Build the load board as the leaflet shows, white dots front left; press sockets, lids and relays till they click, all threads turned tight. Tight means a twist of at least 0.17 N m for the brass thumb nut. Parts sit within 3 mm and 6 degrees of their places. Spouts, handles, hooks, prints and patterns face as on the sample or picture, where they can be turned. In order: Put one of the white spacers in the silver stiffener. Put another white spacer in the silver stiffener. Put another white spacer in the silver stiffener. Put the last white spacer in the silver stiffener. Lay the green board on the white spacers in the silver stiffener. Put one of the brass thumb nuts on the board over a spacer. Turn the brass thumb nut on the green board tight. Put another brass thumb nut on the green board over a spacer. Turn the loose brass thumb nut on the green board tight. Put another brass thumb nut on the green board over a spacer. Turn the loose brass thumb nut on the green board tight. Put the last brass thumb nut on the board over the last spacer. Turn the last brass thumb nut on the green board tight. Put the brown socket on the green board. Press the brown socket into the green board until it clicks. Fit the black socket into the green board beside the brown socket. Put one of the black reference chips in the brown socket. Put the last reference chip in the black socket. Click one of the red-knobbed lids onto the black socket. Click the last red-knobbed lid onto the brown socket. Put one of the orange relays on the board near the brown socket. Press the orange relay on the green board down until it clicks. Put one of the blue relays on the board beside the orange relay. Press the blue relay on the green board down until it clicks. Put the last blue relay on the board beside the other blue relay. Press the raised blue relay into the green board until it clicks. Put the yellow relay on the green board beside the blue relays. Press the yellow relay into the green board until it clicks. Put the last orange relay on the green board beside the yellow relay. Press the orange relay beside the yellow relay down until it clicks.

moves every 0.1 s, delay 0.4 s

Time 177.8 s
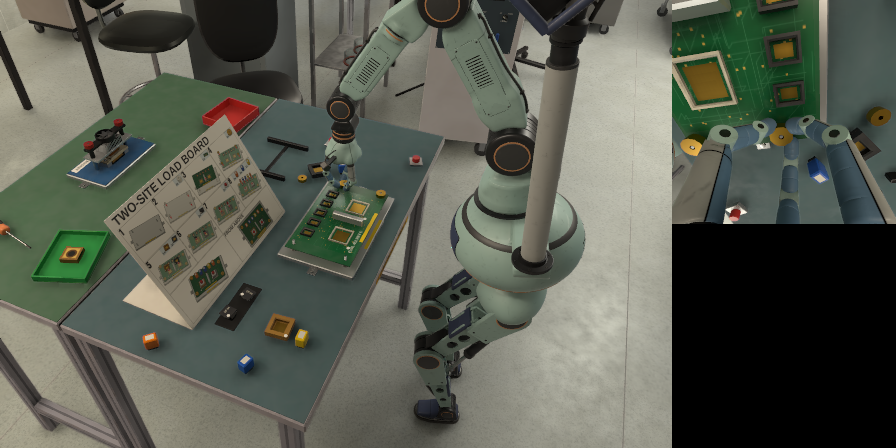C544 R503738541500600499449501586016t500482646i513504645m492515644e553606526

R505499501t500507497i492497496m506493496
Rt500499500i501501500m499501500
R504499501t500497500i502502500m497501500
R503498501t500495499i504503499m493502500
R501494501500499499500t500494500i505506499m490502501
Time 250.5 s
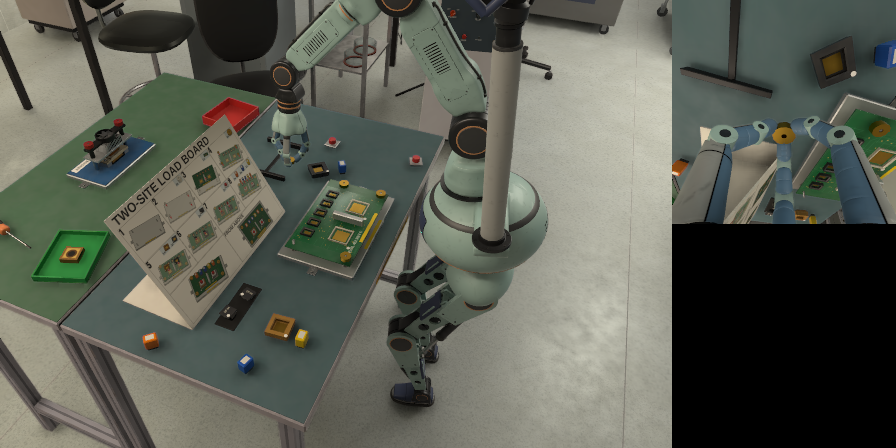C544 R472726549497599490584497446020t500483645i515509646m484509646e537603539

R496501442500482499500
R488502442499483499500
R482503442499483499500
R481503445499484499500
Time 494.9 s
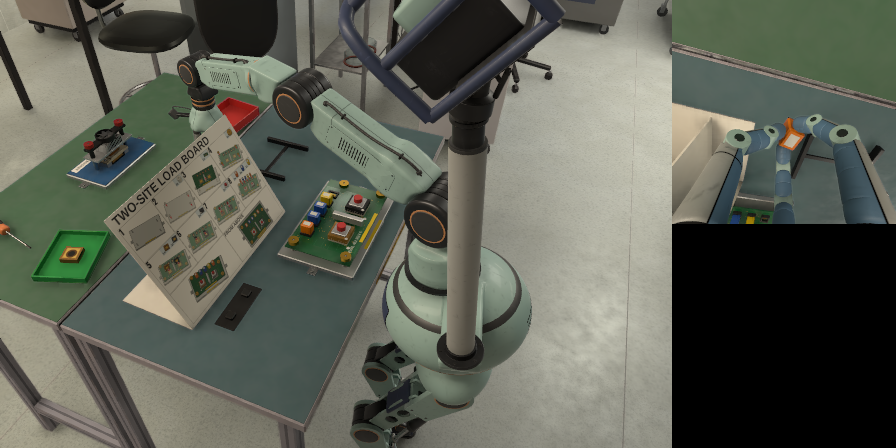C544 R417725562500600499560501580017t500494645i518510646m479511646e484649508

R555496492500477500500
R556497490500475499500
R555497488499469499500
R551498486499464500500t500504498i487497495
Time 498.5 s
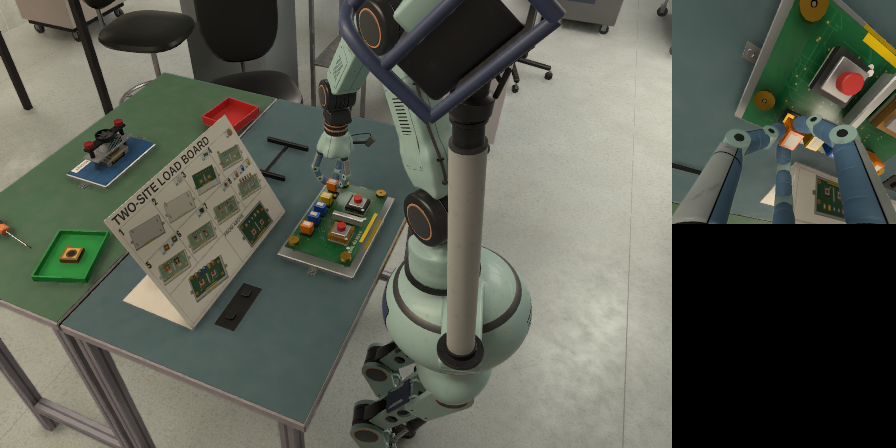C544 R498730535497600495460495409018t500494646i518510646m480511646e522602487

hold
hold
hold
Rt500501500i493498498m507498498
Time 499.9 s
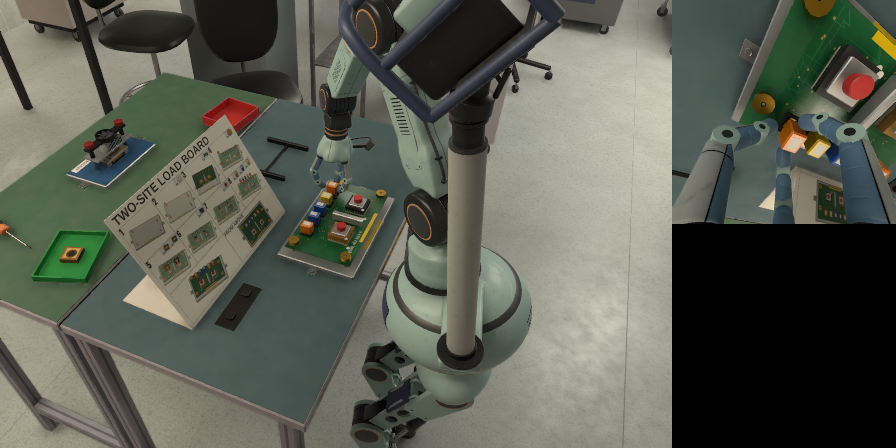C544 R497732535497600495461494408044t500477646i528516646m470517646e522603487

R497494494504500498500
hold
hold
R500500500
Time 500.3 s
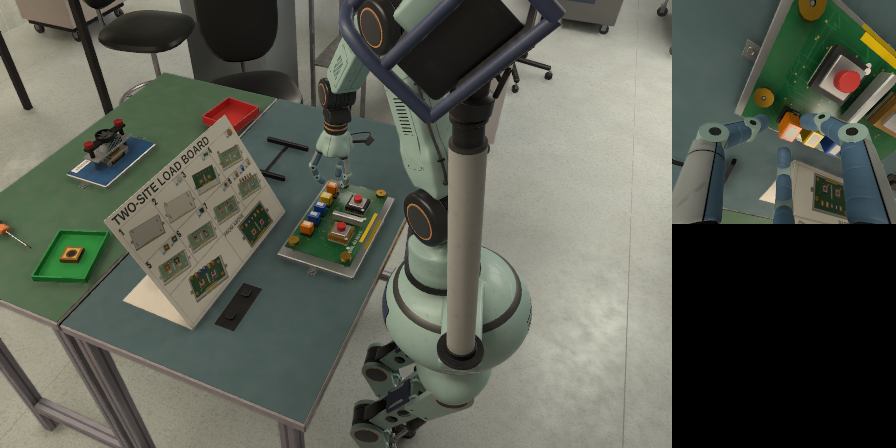C544 R497727534498600497461496408041t500473646i524514646m475515646e524600482

Rt500504500i497498500m504498500
hold
Ri496498500
Rt500504500i496498500m504498500
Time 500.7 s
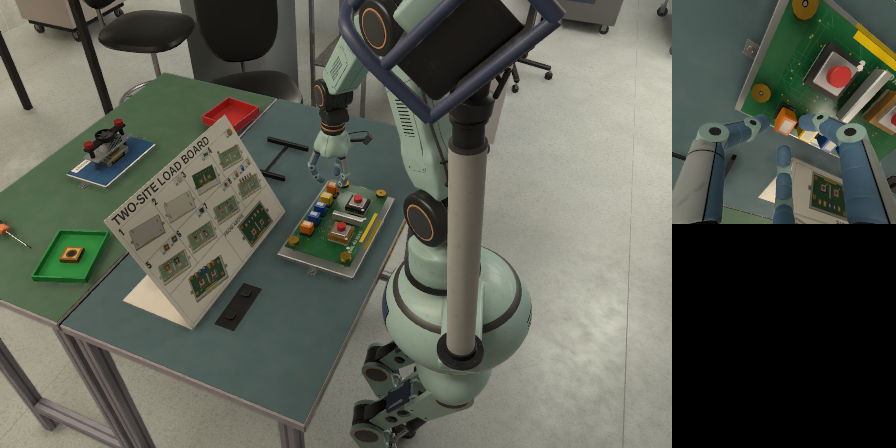C544 R496726532499600500460499408040t500473646i524514646m475514646e524599481

Rt500504500i496498500m504498500
Ri496498500m504498500
Rt500504500i496497500m504498500
Rt500504500i496497500m504498500
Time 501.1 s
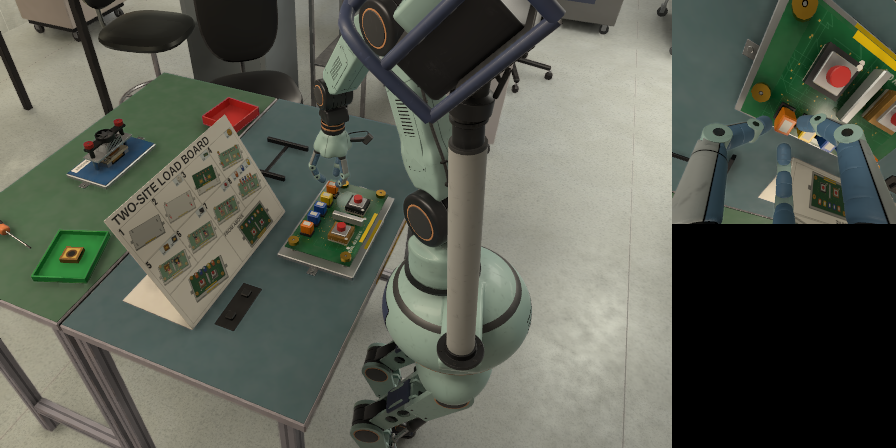C544 R496726532499600500460499408032t500477646i521512646m479512646e524599481

Ri496497500m504498500
Rt500504500i496498500m504497500
Rt500504500i496498500m504497500
Ri496498500m504497500
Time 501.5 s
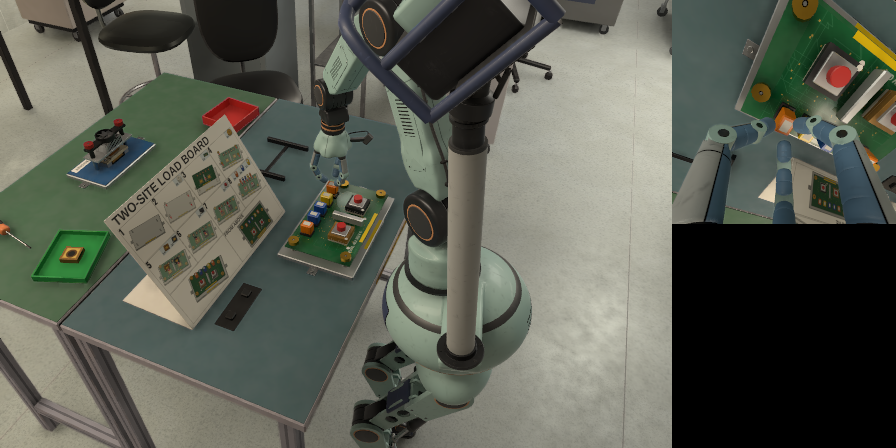C544 R496726532499600500460499408020t500482646i516509646m484510646e524599481

Rt500504500i496497500m504498500
Rt500504500i496497500m504498500
Rt500504500i496497500m504498500
Rt500504500i495498500m504497500
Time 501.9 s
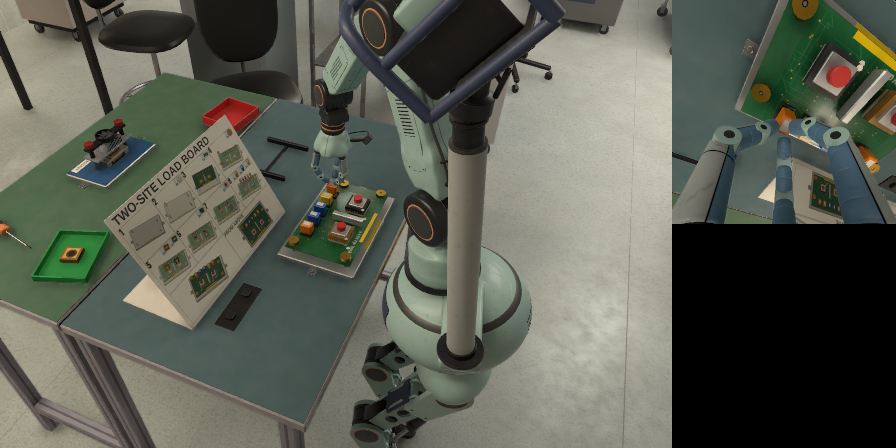C544 R496726532499600500460499408012t500486646i512507647m488507647e524599481

Rt500504501i495498500m504497500
Rt500504501m504498500
Rt500502499i496498498m504498498
Rt500505497i492495496m508496496
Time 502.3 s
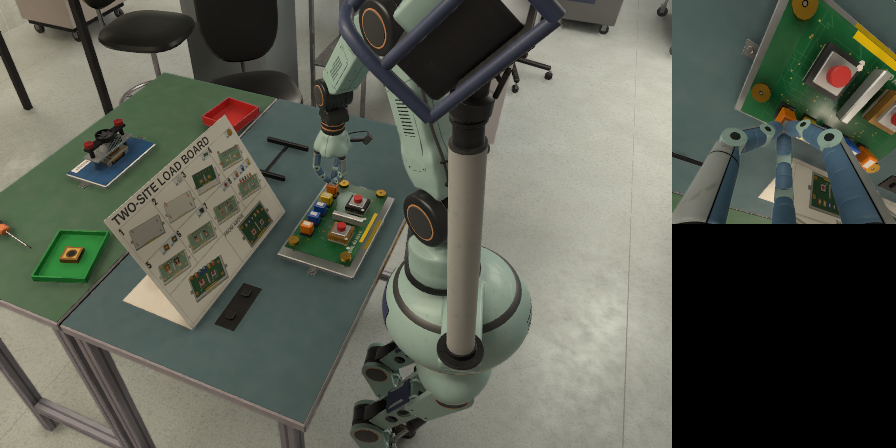C544 R496726532499600500460499408002t500491646i508504647m492505647e524599481

Rt500505497i493496496
Ri493496496
Ri493496496m507496496
R500501500
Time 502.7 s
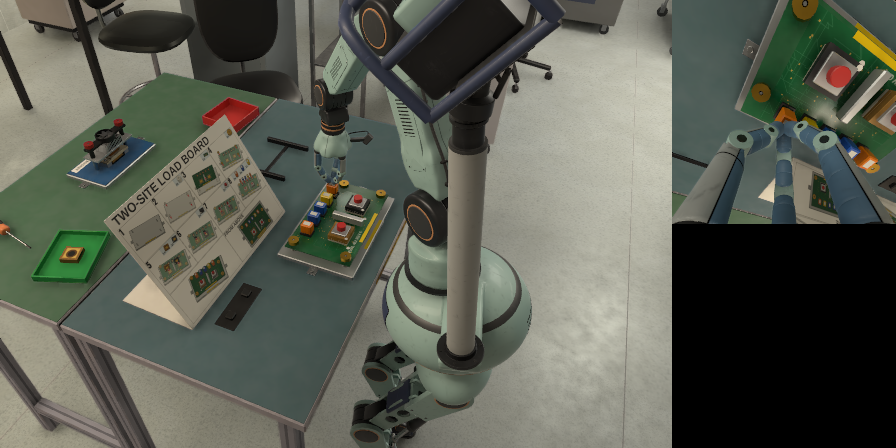C544 R496726532499600500460499408000t500492647i506503648m494504648e524599481

R500503499
R500504499
R500503499
R500503500
R500505500t500507497i490495495m509495495
R500506500t500508496i489494494m510494494
R500507500
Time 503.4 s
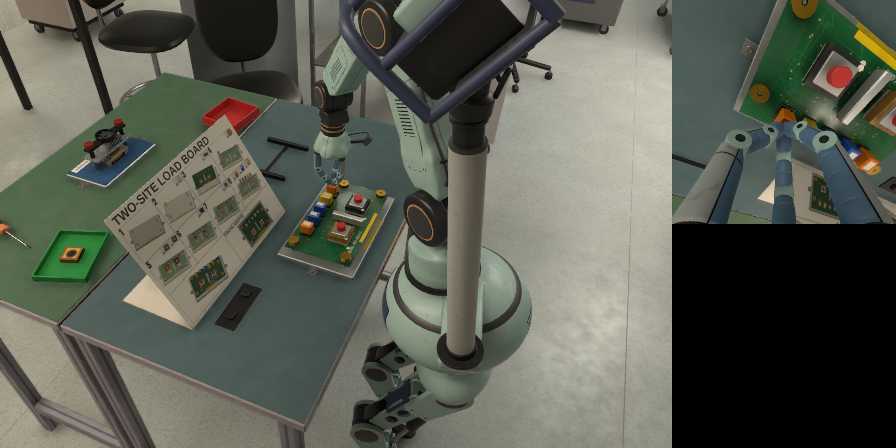C544 R496727532499600500460499408000t500492647i506503648m494503648e524600481

R500508500
R500510500m510495495
R499512500
R499512499
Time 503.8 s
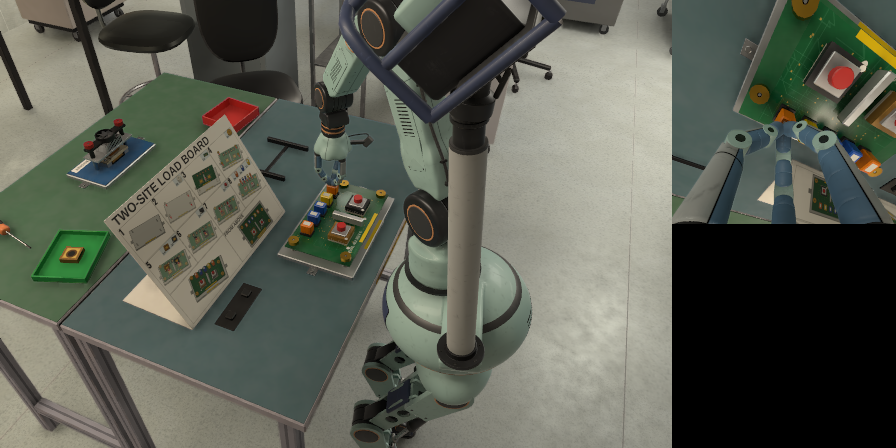C544 R497728532499600500460500408000t500492647i506503648m494503647e523600482

R500512499
R500509499
hold
hold
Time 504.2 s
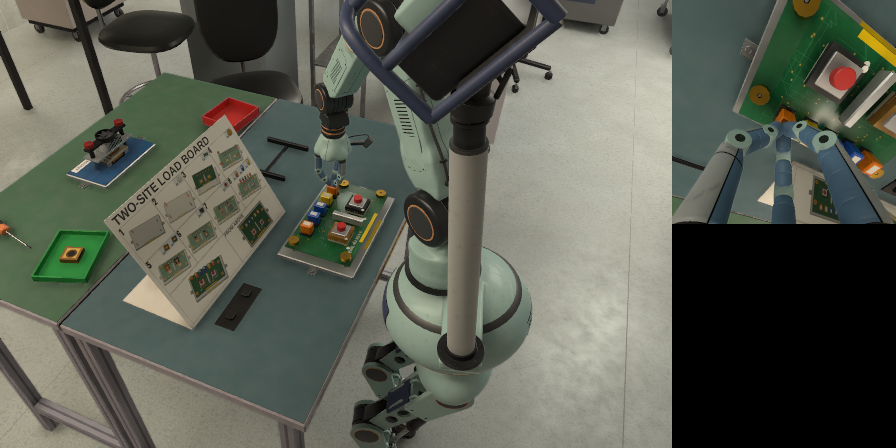C544 R496729532499600500460500408000t500492647i506503647m494503647e523601483

R500506499t500507496i491496495m509496495
R500502499t500503498i497499497m504499497
R500497499t500498499i503502499m498502499
R500490499t500496499i505503499m496504499
R500477500
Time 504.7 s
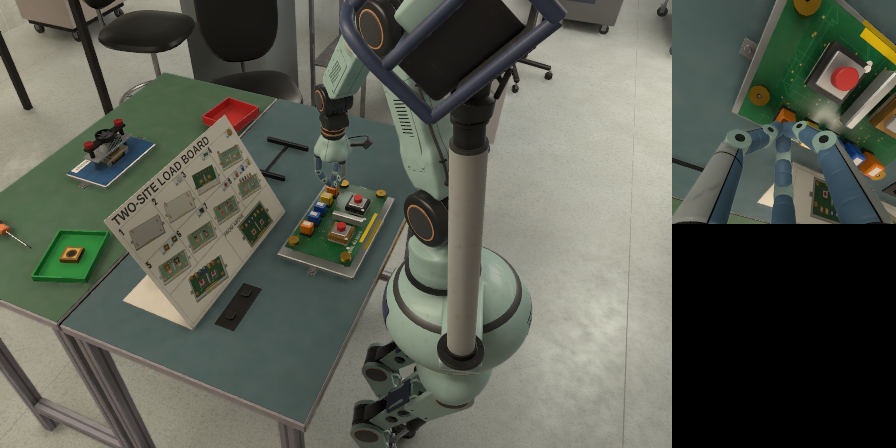C544 R496729532499600500461500408000t500492647i506502647m494502647e523601483

R500467500t500498500m497502500
R501462499
R503462496
R510472487
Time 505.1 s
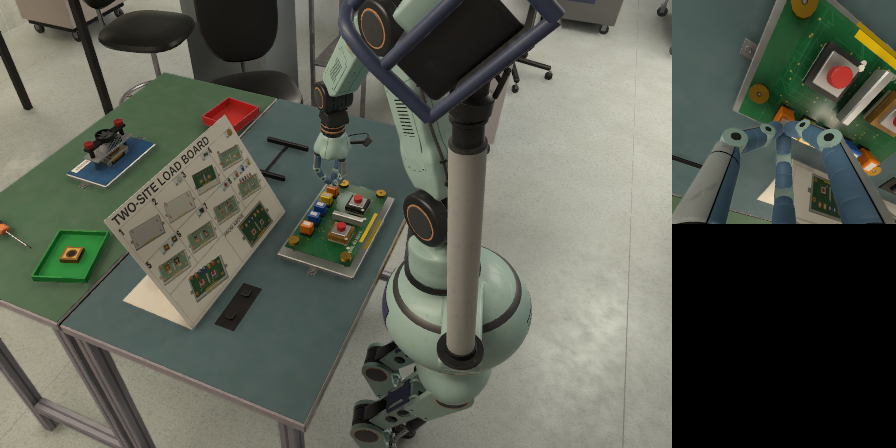C544 R496724532499600500461499408006t500489646i509505646m491505646e525599479

R516484478t500493500i506504500m494503500
R519495473t500481500i516510500m484509500
R519502473t500471500i525515500m475515500
R514506481t500466500i530518500m469518500
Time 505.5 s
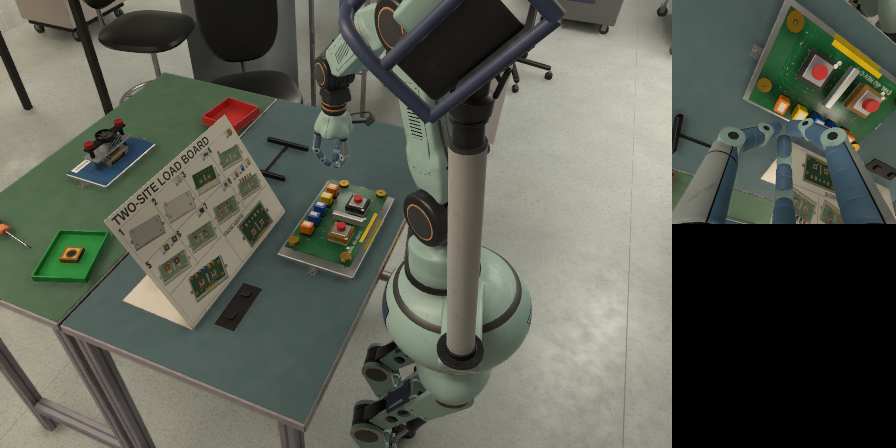C544 R499708528499600500460499408008t500488646i511506646m489506646e532594468

R507508490i523513500m477513500
R502506496
hold
hold
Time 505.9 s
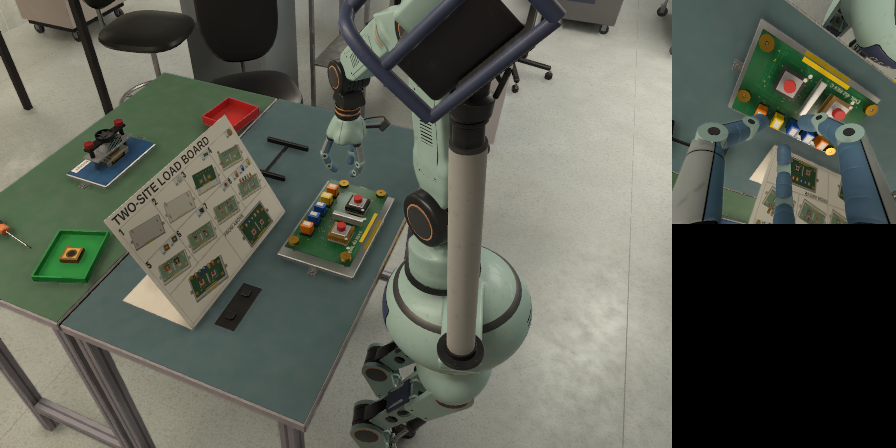C544 R506709518499600500461500408071t500455647i537521647m463522647e538592459

hold
hold
hold
hold
hold
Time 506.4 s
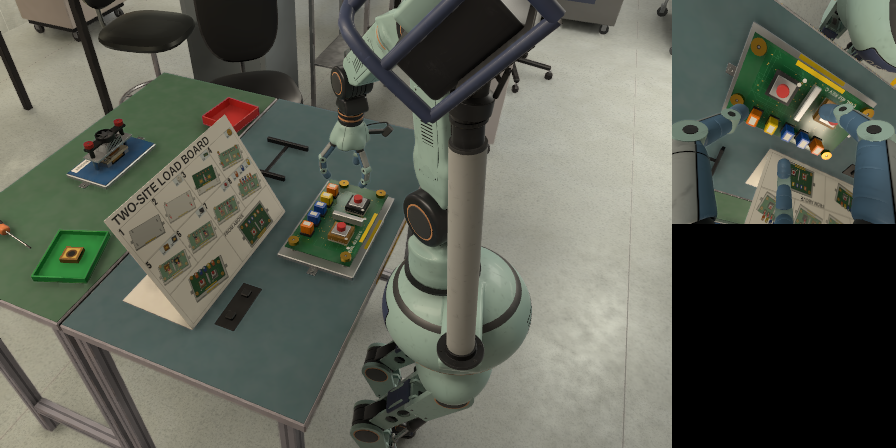C544 R506710518499600500461499408089t500447646i546526646m454526646e538592459

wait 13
R500502505500501500500t500512500i489494500m511494500
R499505510
R498509519500502500500t500512500i489494500m510494500
R498514528500503500500t500512500i490494500m510494500
R497519536500503500500t500512500i490494500m510494500
R496522540501503500500t500512500i490494500m510494500
R497524534501503500500t500502499i497499499m503498499
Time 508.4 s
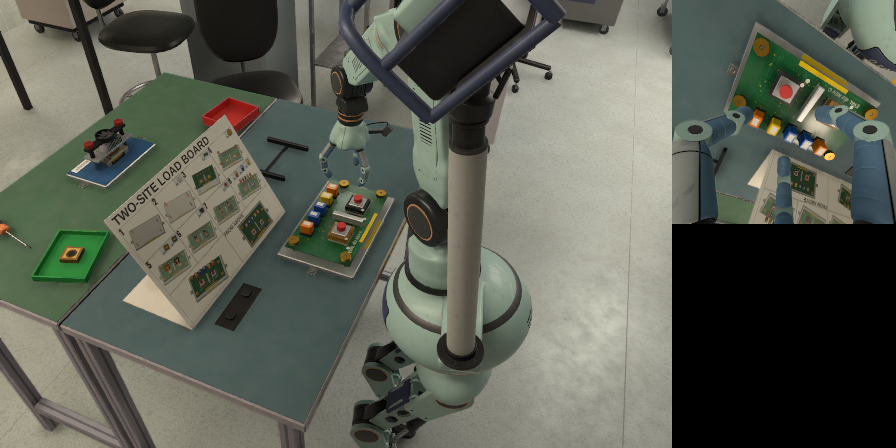C544 R506712521499600500459499409070t500457647i537522646m463522647e535593463

R498524524t500506499i493496498m508496498
R499520512501501500500t500501500i499499500m502499500
R500513504t500506499i494496499m506497499
R500506501t500501501i499499501m500500501
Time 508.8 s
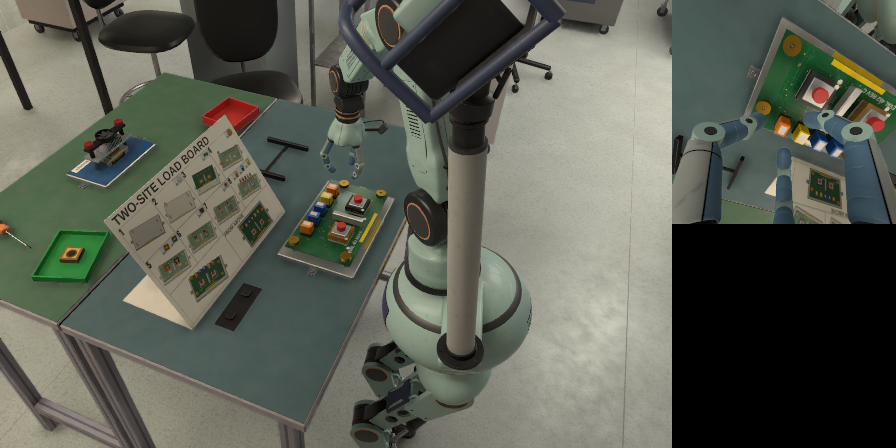C544 R505720536499600499455499411044t500471647i527515646m473515647e528598480

Rt500503499i497499499m503498499
Rt500498501i502501501m499501501
Rt500499501i501501501m499500501
hold
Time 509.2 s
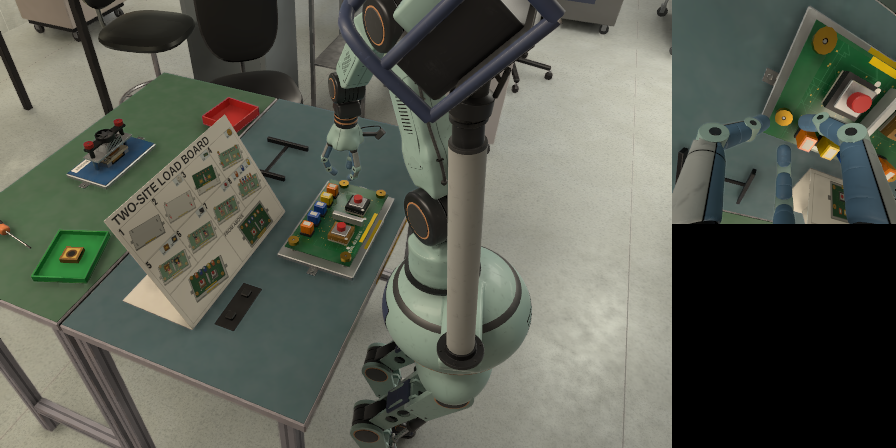C544 R505728541499600500454500411036t500474646i523513645m478513646e525601486

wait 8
R500505499
R500511499
R500516500
R500517501
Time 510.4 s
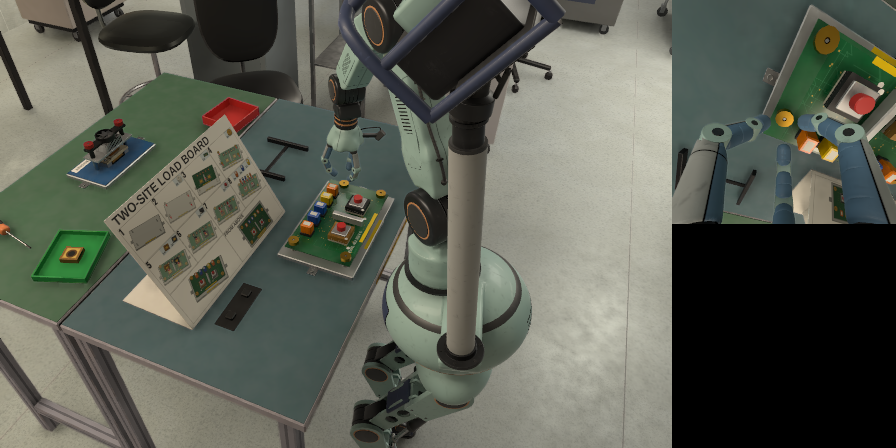C544 R505728541499600500454500411037t500474647i523513647m477513647e525601486

R500515500
R500512500
R500507500
hold
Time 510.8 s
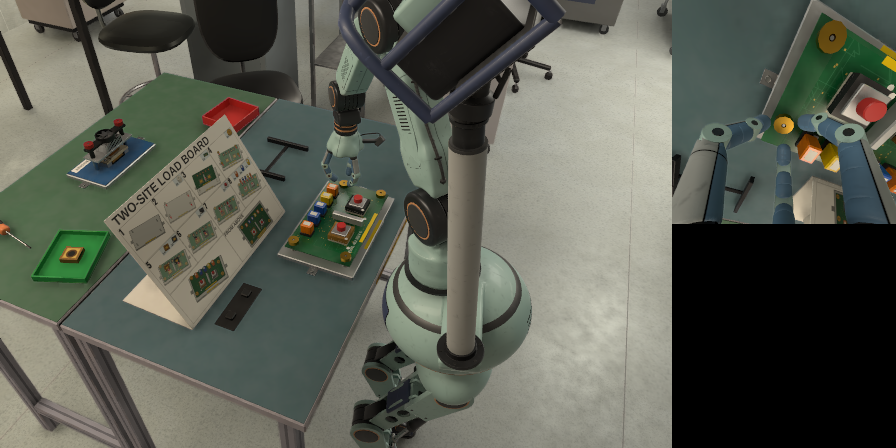C544 R505734541499600500454500411037t500474647i523513647m477513647e523604490

hold
Rt500506500i496497500m505498500
hold
Rt500506500i496497500m505497500
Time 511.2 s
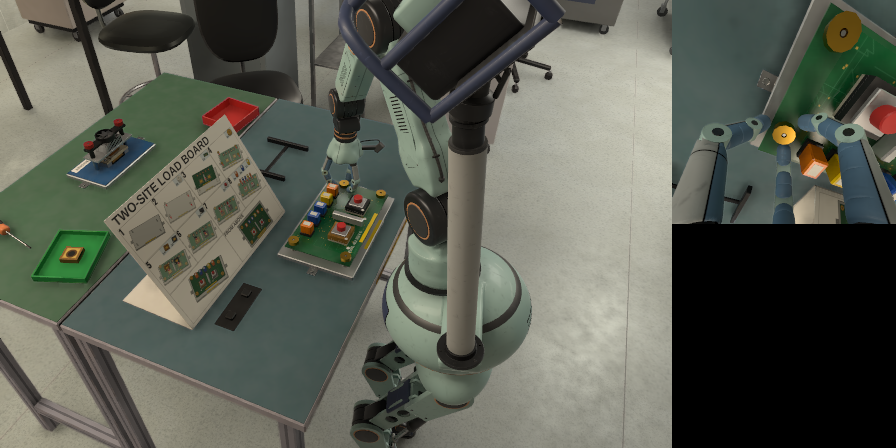C544 R504737541499600500454500411037t500474647i523513647m477513647e522605493

Rt500506500i495498500m505497500
Rt500506500i495498500m505497500
Rt500502500i495498500m501499500
Rt500503498i498499499m503498498
Rt500512494i488492493m514491492
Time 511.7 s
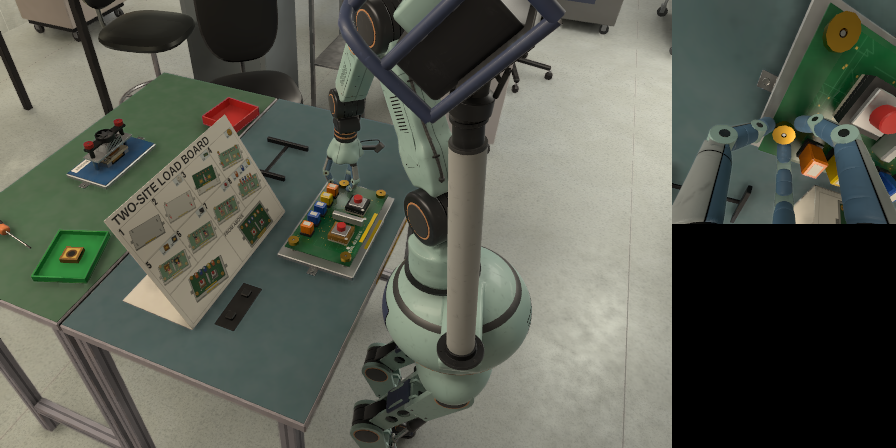C544 R504737541499600500454500411025t500481647i519510647m482511647e522605493

Rt500521489i478487485m524486484
Rt500520490i479487487m523486486
hold
Rm521486487
hold
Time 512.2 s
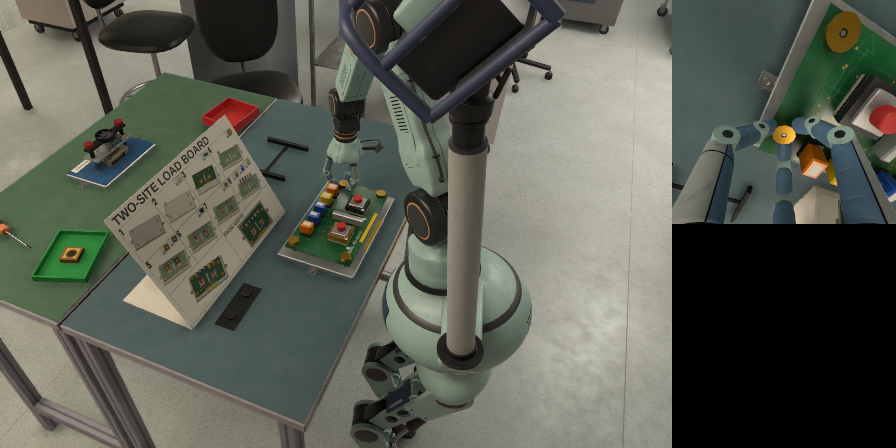C544 R504737541499600500454500411020t500483647i515510646m484510646e522605493

hold
R500499500499505500500
R500499500499510500500
R500500500500512500500
R500499499500511500500i478487486m521484486
R500499499500511500500t500522488i475487484m523481484
R500500499500512500500t500524486i472486481m524479481
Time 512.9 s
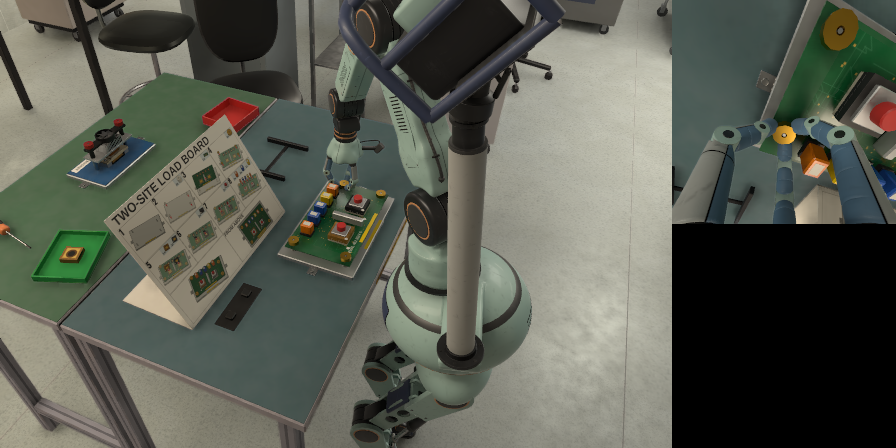C544 R504737541499600500447499415020t500483647i516509646m485511646e522605493

R501499499500512500500t500526485i470486479m524478480
R501499499500511500500t500525485i469487479m523477480
R501499499500509500500i468488479m523476480
R501499499499506500500
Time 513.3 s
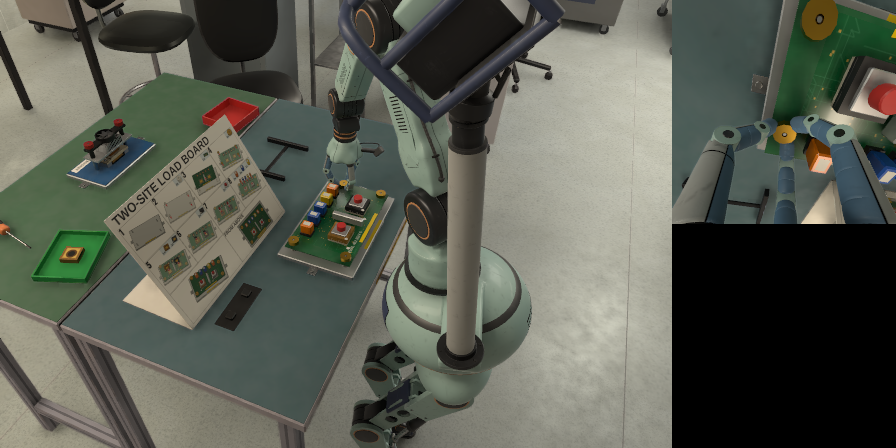C544 R504738541499600500433500425019t500483647i517507646m487512646e522605493

R501499499499504500500i467490479m522475480
R501499498500504500500m523479481
R501500498500505500500i466490479m525484482
R501500498500505500500
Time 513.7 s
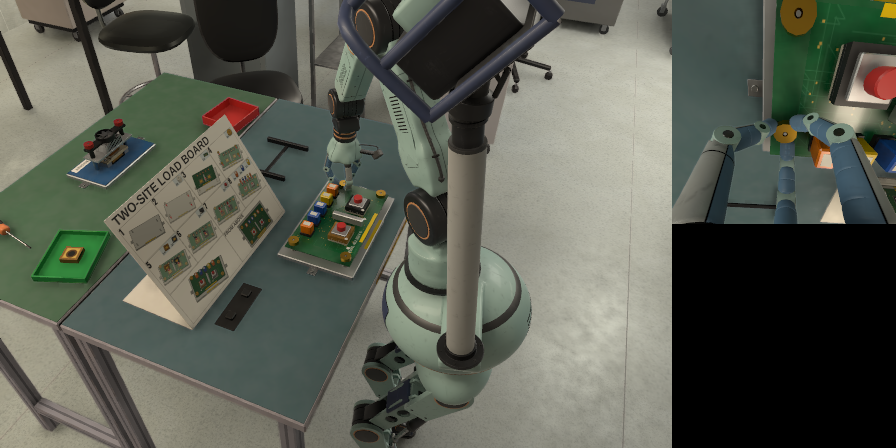C544 R504737542499600500425500434019t500484646i518506646m487509646e522605493

R500499499500498500500m526486482
hold
R500500499
hold
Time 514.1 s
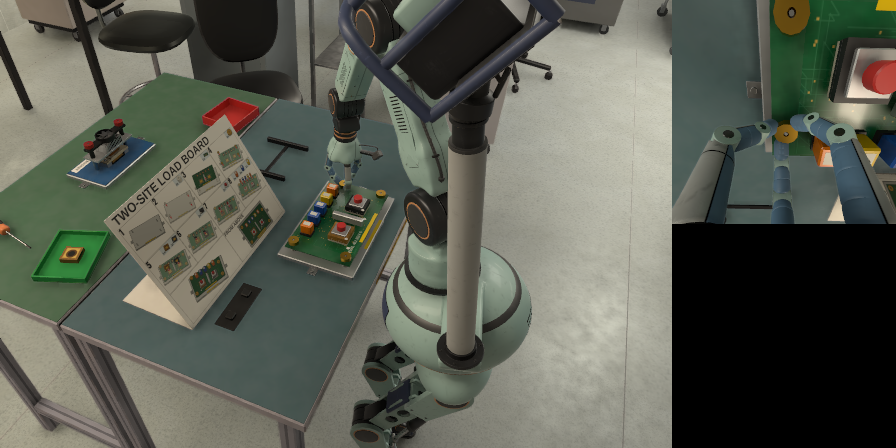C544 R504737542499600500421500439018t500484646i519506646m485505645e522605493

Rt501524486i465490478m526487482
R500499499t500512494i482493491m514493493
Rt500499500i499500500m500499500
Rt500498500i501501500m498501500
R500499499t500496500i503502500m496502500
R500499499t500493500i504505500m494504500
Rt500492500i504505500m494505501
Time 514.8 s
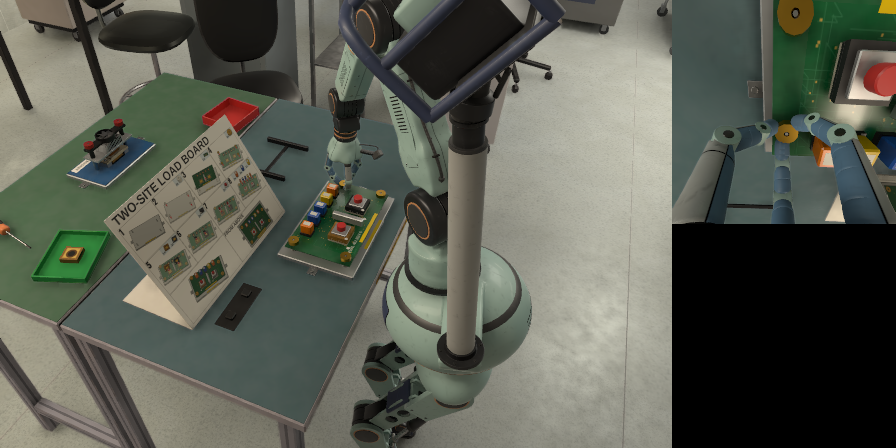C544 R504737542499600500423500436020t500484646i520507647m485506646e522605493

R500497500t500495500i500504500m497504501
R500492500m499503500
R500484500m500502500
R500476500
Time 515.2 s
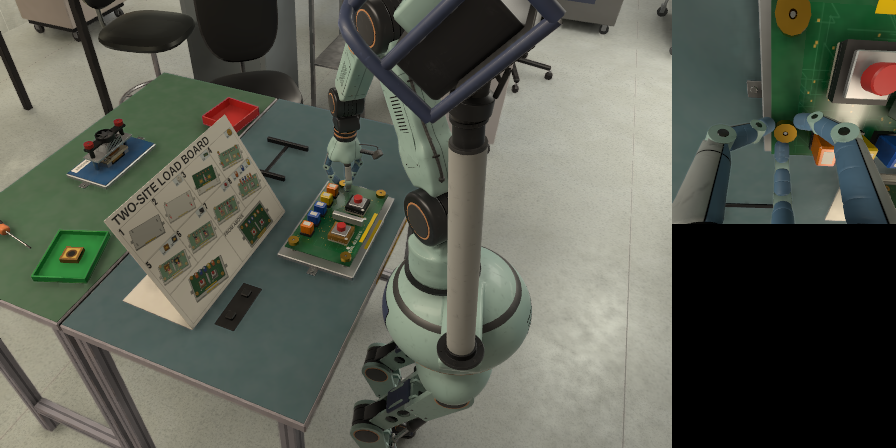C544 R504737542499600500423500436032t500476647i523511647m479509646e522605493

R500468500
R500459500
R501457499
R502460496
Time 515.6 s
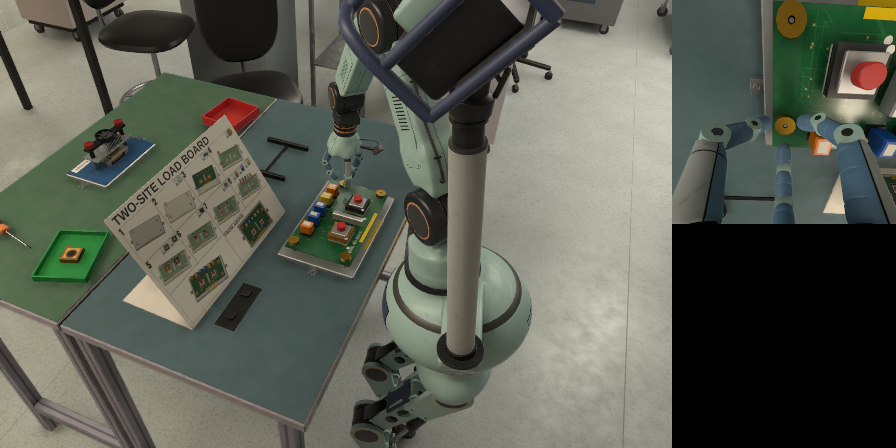C544 R504730542499600500423500436035t500474646i522513647m478512646e524602488

R505469490
R511481480
R515492473t500488500i510506500m489506500
R516500471t500476500i521512500m479512500
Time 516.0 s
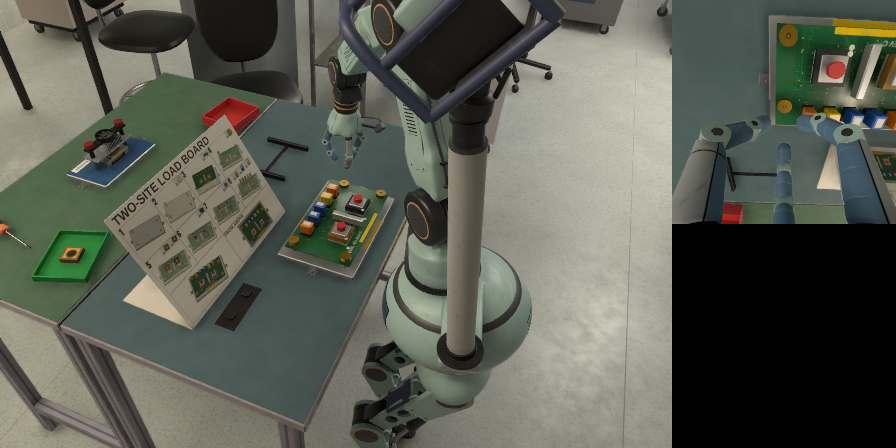C544 R505712541499600501423500436035t500474646i522513647m478512646e530597477

R513505475t500475500i522513500m477513500
R507508486m484509500
R502507495
R501503498
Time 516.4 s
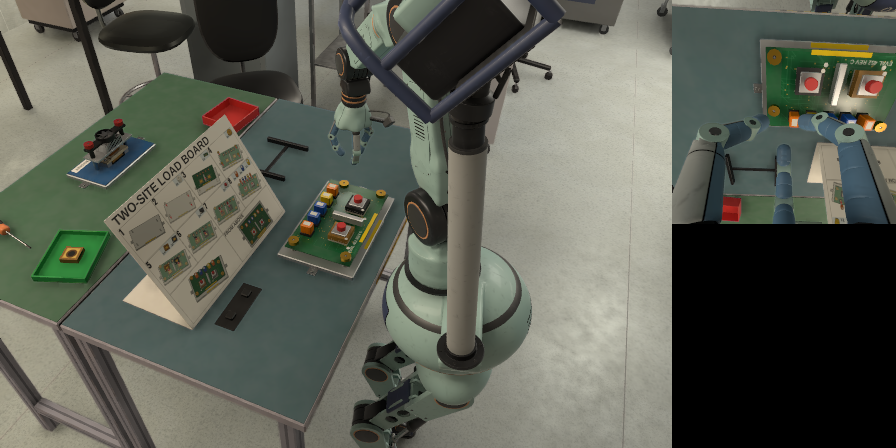C544 R510708530499600501423500436054t500464647i530517647m470517647e536593465

hold
R500500500
hold
hold
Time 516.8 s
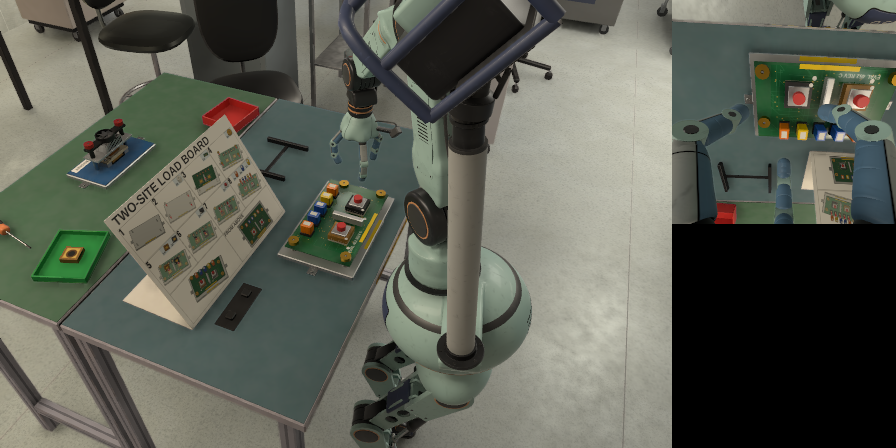C544 R512710526499600500423499436088t500448647i545526647m455526647e537593463

hold
hold
hold
hold
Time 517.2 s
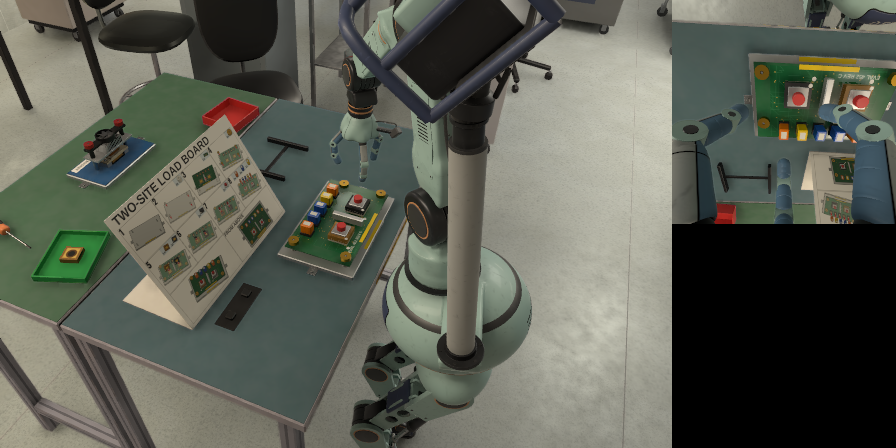C544 R512710526499600500423499436089t500448647i545526647m454526647e536593463

hold
hold
hold
hold
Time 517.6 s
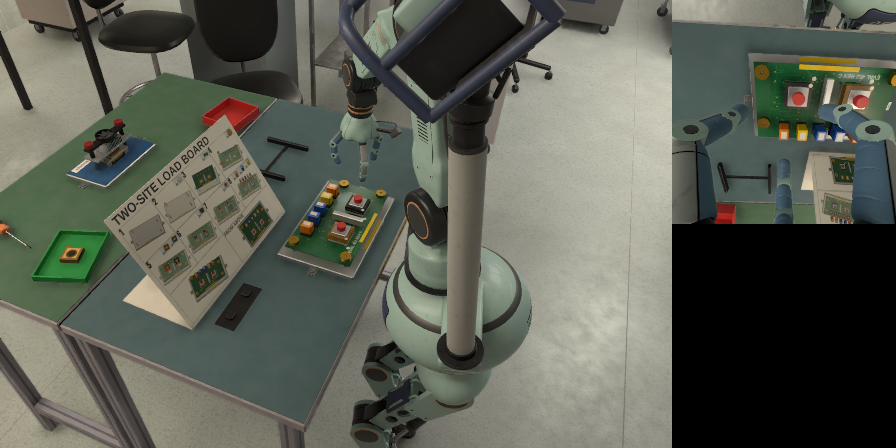C544 R512710526499600500423499436089t500448647i545526647m454526647e536593463

hold
hold
hold
hold
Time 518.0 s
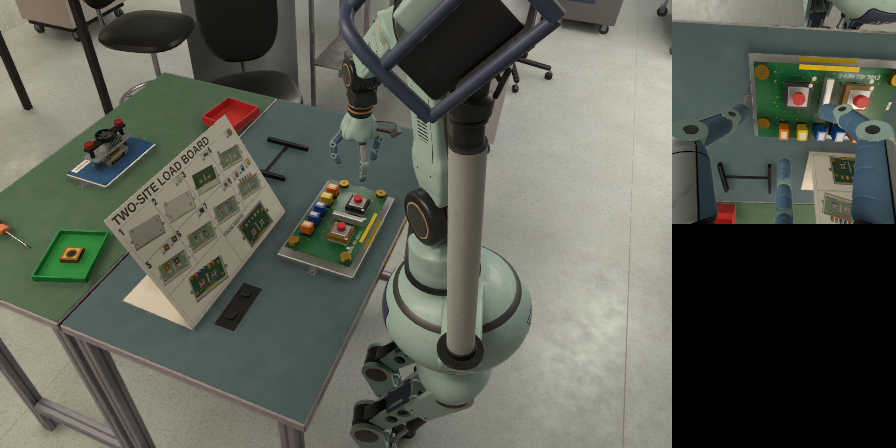C544 R512710526499600500423499436089t500448647i545526647m454526647e536593463

done
